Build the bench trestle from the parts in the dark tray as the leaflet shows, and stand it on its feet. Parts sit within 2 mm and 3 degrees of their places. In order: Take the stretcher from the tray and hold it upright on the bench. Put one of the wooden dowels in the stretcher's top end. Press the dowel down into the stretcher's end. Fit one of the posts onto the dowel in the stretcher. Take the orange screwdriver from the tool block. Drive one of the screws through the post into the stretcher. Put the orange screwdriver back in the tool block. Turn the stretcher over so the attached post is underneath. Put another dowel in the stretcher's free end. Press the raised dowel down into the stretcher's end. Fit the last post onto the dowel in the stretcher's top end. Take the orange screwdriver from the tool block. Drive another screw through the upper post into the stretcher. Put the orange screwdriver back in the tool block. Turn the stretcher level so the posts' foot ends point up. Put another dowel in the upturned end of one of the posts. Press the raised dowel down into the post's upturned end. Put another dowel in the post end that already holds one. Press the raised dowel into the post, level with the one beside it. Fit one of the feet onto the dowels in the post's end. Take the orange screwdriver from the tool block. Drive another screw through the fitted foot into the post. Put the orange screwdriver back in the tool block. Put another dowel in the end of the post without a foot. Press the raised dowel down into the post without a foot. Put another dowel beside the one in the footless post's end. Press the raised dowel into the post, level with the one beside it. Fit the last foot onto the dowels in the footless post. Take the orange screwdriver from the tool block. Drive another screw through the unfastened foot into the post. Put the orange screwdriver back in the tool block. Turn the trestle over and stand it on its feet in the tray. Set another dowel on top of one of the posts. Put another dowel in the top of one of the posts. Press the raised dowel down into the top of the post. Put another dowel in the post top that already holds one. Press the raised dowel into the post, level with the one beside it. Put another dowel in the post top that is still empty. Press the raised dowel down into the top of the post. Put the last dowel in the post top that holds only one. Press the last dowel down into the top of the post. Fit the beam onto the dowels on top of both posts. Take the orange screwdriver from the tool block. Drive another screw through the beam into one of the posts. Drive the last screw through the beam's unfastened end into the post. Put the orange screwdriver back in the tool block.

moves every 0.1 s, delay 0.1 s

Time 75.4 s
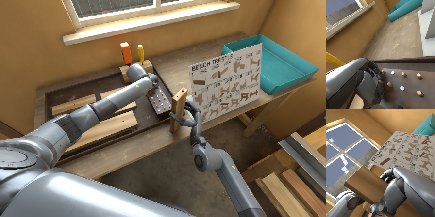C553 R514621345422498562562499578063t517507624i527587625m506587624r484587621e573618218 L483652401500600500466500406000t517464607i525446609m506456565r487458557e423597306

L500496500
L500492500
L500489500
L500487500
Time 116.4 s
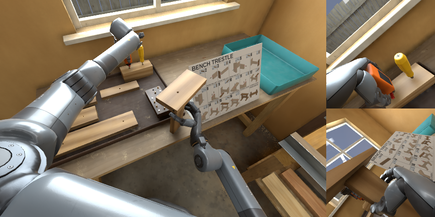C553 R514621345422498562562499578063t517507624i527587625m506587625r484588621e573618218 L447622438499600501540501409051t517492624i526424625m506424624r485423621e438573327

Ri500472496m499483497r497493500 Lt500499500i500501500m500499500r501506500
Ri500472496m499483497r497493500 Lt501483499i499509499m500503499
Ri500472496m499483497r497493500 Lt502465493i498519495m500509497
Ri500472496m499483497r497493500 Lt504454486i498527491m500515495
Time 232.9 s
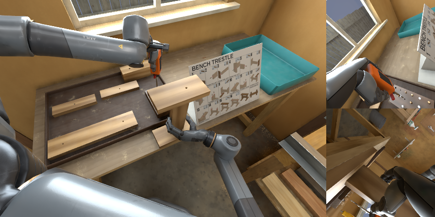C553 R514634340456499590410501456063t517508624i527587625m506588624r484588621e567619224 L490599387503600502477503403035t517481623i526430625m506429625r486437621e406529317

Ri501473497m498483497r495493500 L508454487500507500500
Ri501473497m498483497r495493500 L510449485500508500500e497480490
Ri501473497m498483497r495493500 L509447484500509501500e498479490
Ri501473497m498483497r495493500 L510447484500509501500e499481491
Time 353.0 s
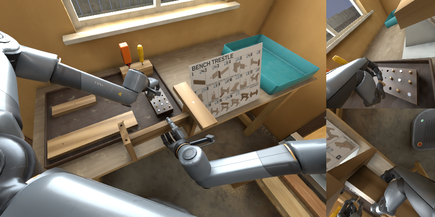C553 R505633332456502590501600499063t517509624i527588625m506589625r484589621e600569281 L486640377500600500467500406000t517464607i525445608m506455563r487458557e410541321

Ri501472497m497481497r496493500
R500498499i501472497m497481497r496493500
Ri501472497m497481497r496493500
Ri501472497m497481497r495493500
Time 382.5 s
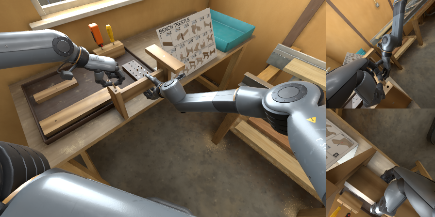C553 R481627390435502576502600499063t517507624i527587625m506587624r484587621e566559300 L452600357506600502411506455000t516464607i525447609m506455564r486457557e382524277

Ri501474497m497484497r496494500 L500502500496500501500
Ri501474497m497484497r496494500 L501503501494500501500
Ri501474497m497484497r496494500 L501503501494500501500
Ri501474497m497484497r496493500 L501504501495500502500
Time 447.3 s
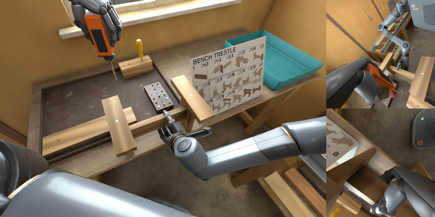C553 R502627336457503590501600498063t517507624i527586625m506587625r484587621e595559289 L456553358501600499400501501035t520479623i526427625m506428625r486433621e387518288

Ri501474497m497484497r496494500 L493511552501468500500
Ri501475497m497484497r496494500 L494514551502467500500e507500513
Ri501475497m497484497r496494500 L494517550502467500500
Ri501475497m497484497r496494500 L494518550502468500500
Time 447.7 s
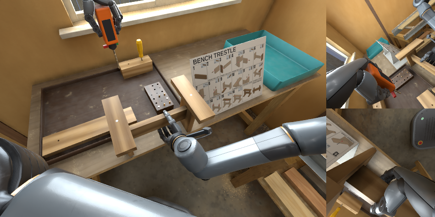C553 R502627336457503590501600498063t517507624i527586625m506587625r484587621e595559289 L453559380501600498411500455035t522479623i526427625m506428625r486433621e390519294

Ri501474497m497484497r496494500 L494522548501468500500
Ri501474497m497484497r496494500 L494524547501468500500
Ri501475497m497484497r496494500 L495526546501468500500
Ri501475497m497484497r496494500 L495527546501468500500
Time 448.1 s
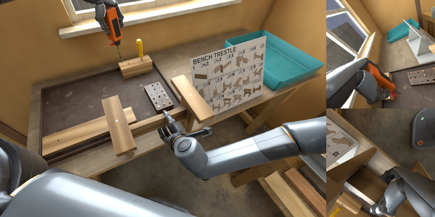C553 R502627336457503590501600498063t517507624i527586625m506587625r484587621e595558289 L450568401501600498442499419035t522479623i526427625m506428625r486433621e395521303

Ri501474497m497484497r496494500 L495529545501468500500e523507527
Ri501474497m497484497r496494500 L496531544502467500500e527509529
Ri501474497m497484497r496494500 L496531544502467501500t506457481e533513531
Ri501475497m497484497r496494500 L496530541501470501500e538517531
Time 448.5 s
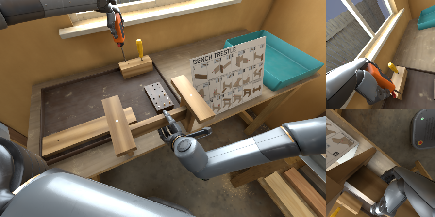C553 R502627336457503590501600498063t517507624i527586625m506587625r484587621e595559288 L447581420501600499487499401035t522479623i526427625m506428625r486433621e405525315

Ri501475497m497484497r496494500 L497523532501476500500e533517524
Ri501475497m497484497r496494500 L498514521502484500500e523512515
Ri501475497m497484497r496494500 L498506511502491501500e514506508
Ri501475497m497484497r496494500 L499502505501496501500e508503504
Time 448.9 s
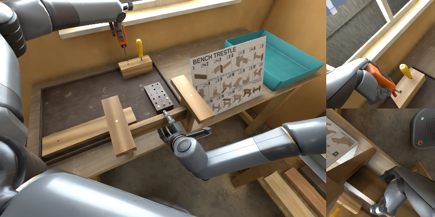C553 R501627335457503590501600498063t517507624i527586625m506587625r484587621e595559288 L445592434501600499522499402035t524479623i526427625m506429625r486433621e419531325

Ri501475497m497484497r496494500 Le503501502
Ri501475497m497484497r496494500 L501499501
Ri501475497m497484497r496494500 L501498501501500500500
Ri501475497m497484497r496494500 L500498500
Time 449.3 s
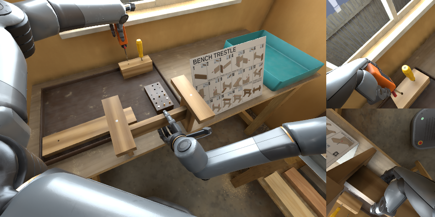C553 R502627336457503590501600498063t517507624i527586625m506587625r484587621e595559288 L445593436500600500526500403035t524479623i526427625m506429625r486433621e421532327

Ri501475497m497484497r496494500
Ri501475497m497484497r496494500
Ri501475497m497484497r496494500 L500500500
Ri501475497m497484497r496494500 L500505501499498500500
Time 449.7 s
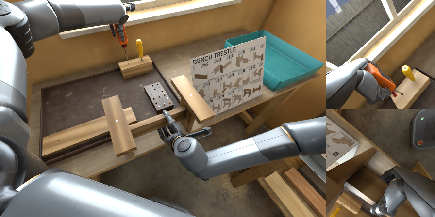C553 R502627336457503590501600498063t517507624i527586625m506587625r484587621e595559289 L446593436500600500526500403035t524479623i526427625m506429625r486433621e421532327

Ri501475497m497484497r496494500 L501510502499496501500
Ri501475497m497484497r496494500 L501509502499497501500
Ri501475497m497484497r496494500 L500505501
Ri501475497m497484497r496494500 L500505500
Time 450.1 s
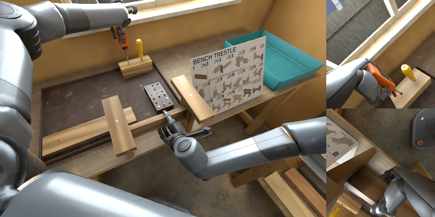C553 R501627335457503590501600498063t517507624i527586625m506587625r484587621e595559288 L445596436499600499529499404035t524479623i526427625m506429625r486433621e423534328

Ri501475497m497484497r496494500 L500507500
Ri501475497m497484497r496494500 L500511500
Ri501475497m497484497r496494500 L500514500
Ri501475497m497484497r496494500 L500518500
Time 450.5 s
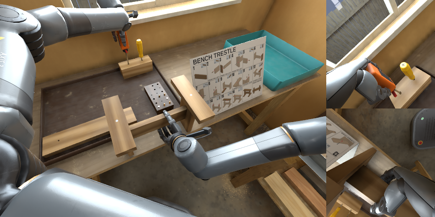C553 R502627336457503590501600498063t517507624i527586625m506587625r484587621e595559289 L446601436499600499529499404035t524479623i526427625m506429625r486433621e424536328

Ri501475497m497484497r496494500 L500520500
Ri501475497m497484497r496494500 L500520500
Ri501475497m497484497r496494500 L501519500t503457482
Ri501475497m497484497r496494500 L500515500e503505501
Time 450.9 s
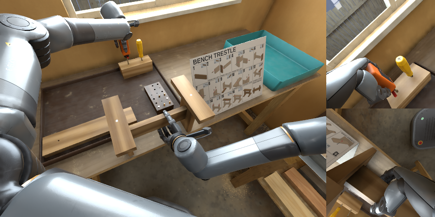C553 R502627336457503590501600498063t517507624i527586625m506587625r484587621e595559288 L446609436499600499529499404035t524479623i526427625m506429625r486433621e425540329

Ri501475497m497484497r496494500 L500511500e503502501
Ri501475497m497484497r496494500 L500505500
Ri501475497m497484497r496494500 L500503499
Ri501475497m497484497r496494500
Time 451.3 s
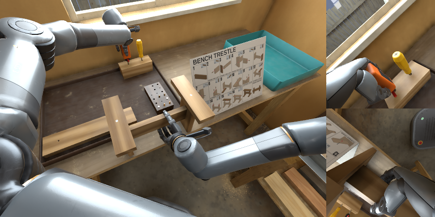C553 R502627336457503590501600498063t517507624i527586625m506587625r484587621e595559288 L446614436499600499529499404035t524479623i526427625m506429625r486433621e426542329

Ri501475497m497484497r496494500
Ri501475497m497484497r496494500
Ri501475497m497484497r496494500
Ri501475497m497484497r496494500
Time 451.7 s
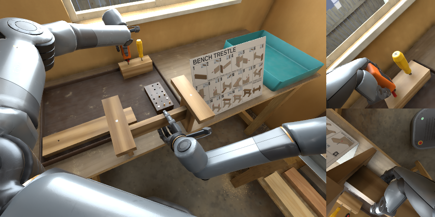C553 R502627336457503590501600498063t517507624i527586625m506587625r484587621e595559289 L446614436499600499529499404035t524479623i526427625m506429625r486433621e426542329

Ri501475497m497484497r496494500
Ri501475497m497484497r496494500
Ri501475497m497484497r496494500
Ri501475497m497484497r496494500 L500501500t502462486i498523493m500514495
Ri501475497m497484497r496494500 Lt501483496i499510498m500506498
Ri501475497m497484497r496494500 Lt500501500i500499500m500499500
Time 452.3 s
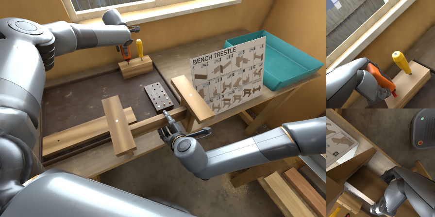C553 R502627336457503590501600498063t517507624i527586625m506587625r484587621e595559289 L446614436499600499529500404035t523479623i526426625m506429625r486433621e426542329

Ri501475497m497484497r496494500 Li500499500m500499500r500499500
Ri501475497m497484497r496494500 Lt500501500i500499500m500499500r500497500
Ri501475497m497484497r496494500 Lt500501500i500498500m500498500r500496500
Ri501475497m497484497r496494500 Lt500504500i500496500m500496500r499494500
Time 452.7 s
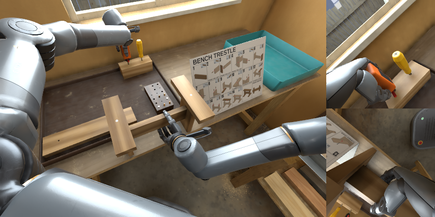C553 R502627336457503590501600498063t517507624i527586625m506587625r484587621e595559289 L446614436499600499529500404040t523482624i526424625m506427625r485431621e426542330

Ri501475497m497484497r496494500 Lt497510500i501490500m500491500r499488500
Ri501475497m497484497r496494500 Lt494510500i501489500r499489500
Ri501475497m497484497r496494500 Lt493508499i501490499
Ri501475497m497484497r496494500 L500500500t495502499i501493499r500496500
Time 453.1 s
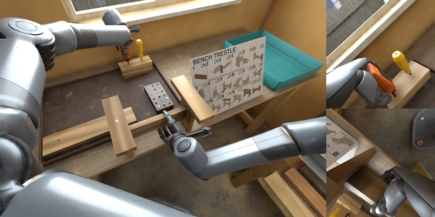C553 R502627336457503590501600498063t517507624i527586625m506587625r484587621e595559289 L446614436499600499529499404059t519491624i527413625m506418625r484420621e426542330

Rt506550487i501475497m497484497r496494500 L500496500t499503500i501491499m500494499r499493500
Ri501475497m497484497r496494500 L500490500i500497500
Ri501475497m497484497r496494500 L500478501i500501501m500496500
Ri501475497m497484497r496494500 L500467500i499505500
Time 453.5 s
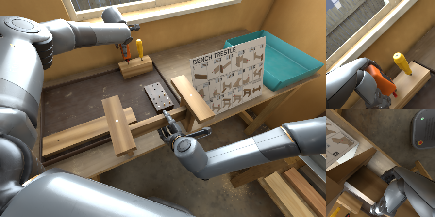C553 R502627336457503590501600498063t517507624i527586625m506587625r484587621e595559289 L446612436499600499529499404068t517494623i528405624m506413624r484413621e425541329

Ri501475497m497484497r496494500 L499460500i499505500
R501503499i501475497m497484497r496494500 L500456500
R501500499i501475497m497484497r496494500 L500459500e500481498
R501496499i501475497m497484497r496494500 L500468499
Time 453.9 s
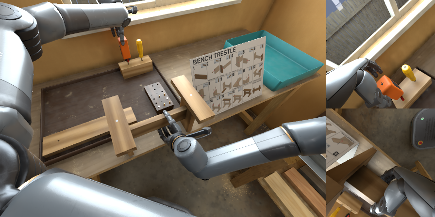C553 R502627336457503590502600498063t517507624i527586625m506587625r484587621e595559289 L446596437499600499529500404067t517495623i527411624m506412625r484412621e423535328

R502492497i501474497m497484497r496494500 L494481492500503500500
R503488495t505549487i501473497m497483497r495494500 L488494482500508500500
R498481497t505547487i501472497m497481497r495494500 L481501472500512500500
R491476503i501472497m497480497r495493500 L476503466500514499500
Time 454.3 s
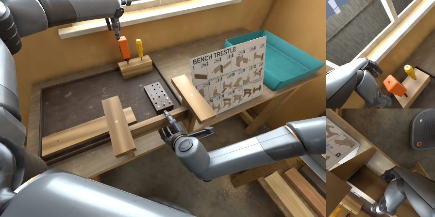C553 R502624334457504590502600497063t515510624i527589625m506590625r483591621e595557288 L442587431499600499522500402067t517495623i527411624m506412625r484412621e417529323

R486472509i501472496m497480496r495492500 L474503463500515499500
R484468514501500502500t510546487i501472496m497479496r495492500 L475504463500516499500
R482471519t511546487i501472496m497479496r495492500 L476504464500516499500
R480476523i501472496m497479496r495491500 L476505464499516500500
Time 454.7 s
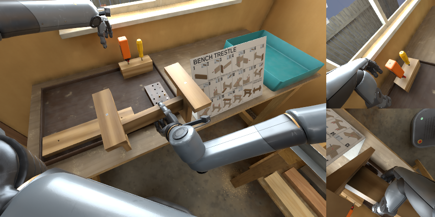C553 R497613339457503590503600498063t512510623i527589625m506591625r483593621e593550291 L432589416500600500499500400067t517495623i527411624m506412625r484412621e400527310

R479482526i501472496m497479496r495491501 L476504464499516500500
R478485528t510545487i501471497m497479496r495491501 L475505464500516499500
R481488524i501471497m497479497r495491500 L479504470500513499500
R487491516t510545487i501471497m497479497r495492500 L485502478499509500500
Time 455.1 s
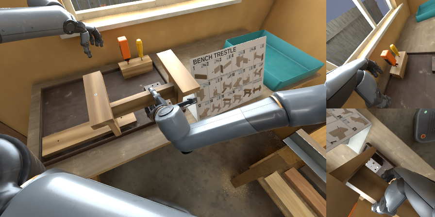C553 R489607349457503590503600498063t515511624i528590624m506591624r483593621e585546295 L423590403500600501478500402067t517495623i527411624m506412625r484412621e389525295

R494494508i501471497m497479497r495492500 L493500487499505500500
Ri501471497m497479496r495492500
Ri501471497m497479497r495492500
Ri501471497m497479497r495492500
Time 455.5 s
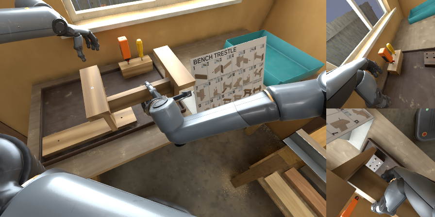C553 R485605354457503590503600498063t516511624i528590624m506591624r483592621e581544297 L419591397500600500470500405067t517495623i527411624m506412625r484412621e386524290

Ri501470497m497479497r495492500
Ri501470497m497479497r495492500
Ri501470497m497479497r495492500 L500499498
Ri501470497m497479497r495492500 L500499497
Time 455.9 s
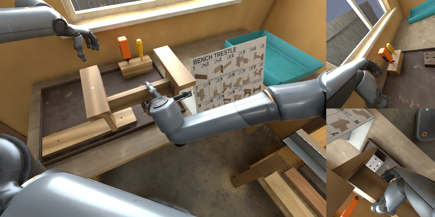C553 R485605354457503590503600498063t516511624i528590624m506591625r483592621e581545297 L419591397500600500470500405067t517495623i527411624m506412625r484412621e387524290

Ri501470497m497479497r495492500
Ri501470497m497479497r495492500
Ri501470497m497479497r495492500 L500499498
Ri501470497m497479497r495492500
Ri501470497m497479497r495492500 B500500502
Ri501470497m497479497r495492500 B500500510
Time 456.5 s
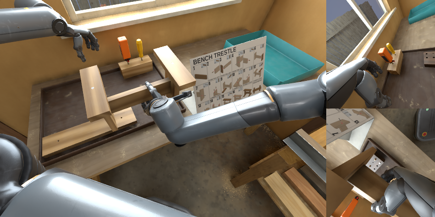C553 R485605354457503590503600498063t516511624i528590624m506591624r483592621e581545297 L419591397500600500470500405067t517495623i527411624m506412625r484412621e386524289

Ri501470497m497479497r495492500 B500500524
R498497498i501470497m497479497r495492500 L499498498 B500500539
Ri501470497m497479497r495492500 L497499497 B500500552
Ri501470497m497479497r495492500 L496499497 B500500561
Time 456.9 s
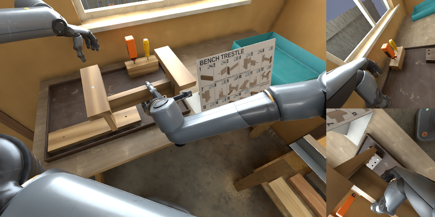C553 R485605354457503590502600498063t517511624i528590624m506591625r483592621e580545297 L419591396500600500470500405067t517495623i527411624m506412625r484412621e385524289

R498497498i501470497m497479497r495492500 B500500568
Ri501470497m497479497r495492500 B500500572
Ri501470497m497479497r495492500 B500500575
Ri501470497m497479497r495492500 L500499498 B500500575
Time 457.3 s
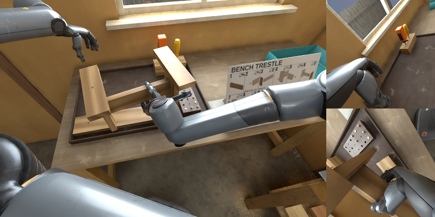C553 R485605354457503590503600498063t517511624i528590624m506591625r483592621e579545299 L419591396500600500470500405067t517495623i527411624m506412625r484412621e385524286

Ri501470497m497479497r495492500 B500500572
Ri501470497m497479497r495492501 B500500566
Ri501470497m497479497r495492501 L501498498 B500500557
Ri501470497m497479497r495492500 B500500546
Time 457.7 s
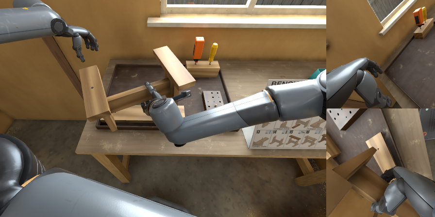C553 R485605354457503590503600498063t517511624i528590624m506591624r483592621e579545299 L418591396500600500470500405067t517495623i527411624m506412625r484412621e385524286

Ri501470497m497479497r495492500 L503498499 B500500534
R503497499i501470497m497479496r495492500 B500500521
Ri501470497m497479496r495492500 L503499499
Ri501470497m497479497r495492500 L503499499
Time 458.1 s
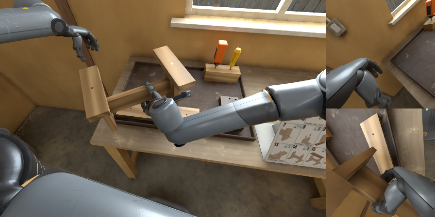C553 R485605354457503590503600498063t516511624i528590624m506591624r483592621e581545297 L419591396501600500470500405067t517495623i527411624m506412625r484412621e387524289

Ri501470497m497479497r495492500
Ri501470497m497479497r495492500 L501498499
Ri501470497m497479497r495492500
Ri501470497m497479497r495492500
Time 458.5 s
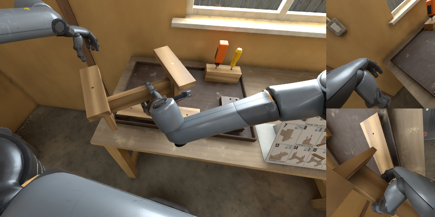C553 R485605354457503590502600498063t517511624i528590624m506591624r483592621e581545297 L419591396500600500470500405067t517495623i527411624m506412625r484412621e386524289

Ri501470497m497479497r495492500
Ri501470497m497479497r495492500
Ri501470497m497479497r495492500
Ri501470497m497479497r495492500
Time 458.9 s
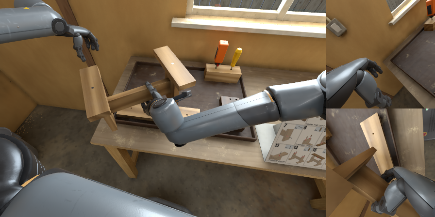C553 R485605354457503590503600498063t517511624i528590624m506591624r483592621e581545297 L419591397500600500470500405067t517495623i527411624m506412625r484412621e386524289

R501498499500500499500i501470497m497479497r495492500
R503496503501500497500i501470497m497479497r495492501
R505492508501500494500i501470497m497479497r495492501
R509484513502500491500i501470497m497479497r495491500
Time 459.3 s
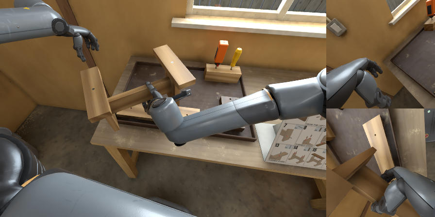C553 R486605355457503590507600500063t516511624i528590624m506591624r483592621e581544297 L419591397500600500470500405067t517495623i527411624m506412625r484412621e386524289

R512479518503501487500i501470497m497479497r495492500
R514477523504501484500i501470497m497479496r495492500
R515477525504501482500t509545487i501470497m497479496r495492500
R516479526504502481500i501470497m497479497r495492500
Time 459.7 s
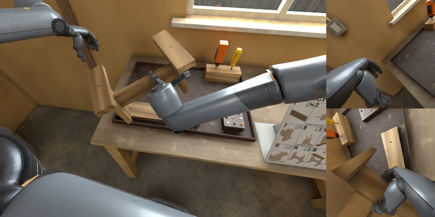C553 R491598364459508591530595505063t516511624i528590624m506591624r483592621e576533298 L419591397500600500470500405067t517495623i527411624m506412625r484412621e386524289

R516480526504503481500i501470497m497479497r495491500
R516483526504503482500i501470497m497479497r495491500
R516486526505503482500i501470497m497479496r495491500
R516490525505503482500i501470497m497479496r495491500
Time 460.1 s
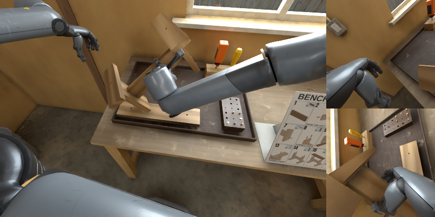C553 R497592375465513593555583510063t515511624i528590624m506591624r483593621e568523298 L419591396500600500470500405067t517495623i527411624m506412625r484412621e386524289

R516493525506503482500i501470497m497479497r495491500
R516496526506503482500t511545487i501471497m497479497r495491500
R517500526506504482500i501471497m497479497r495491501
R517503526506504483500i501471497m497479497r495491501e486522506
